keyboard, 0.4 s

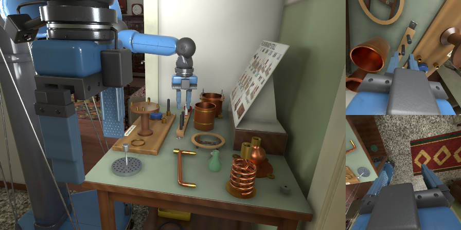R -91 134 244, 0 100 0, -19 0 -98, 94. L 48 287 870, 0 100 0, -100 0 -7, 27. Base. Camera 1176, 1 35 94, 100 -2 0

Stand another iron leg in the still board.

L> f33
